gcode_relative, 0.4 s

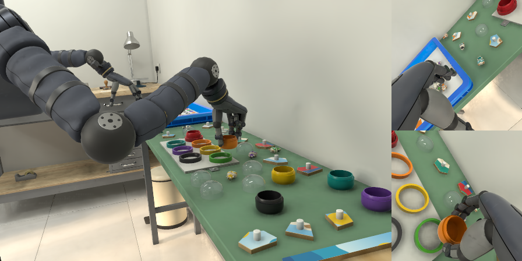R 565 -301 69, 0 0 -100, 94 34 0, 47, tips 15 15 124, 24 77 125, 6 77 125, -10 42 56, -22 42 51. L 470 310 135, 0 0 -100, -91 42 0, 96, tips 15 12 123, 21 -106 124, 4 -106 125, -13 -107 122, -28 -104 102. Base. Camera 63 -1027 301, 47 85 -22, 86 -50 -8

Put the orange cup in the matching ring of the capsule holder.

T1 G91 G1 X10.6 Y97.1 Z0.5 A0.0 B0.0 C0.0 S32.4
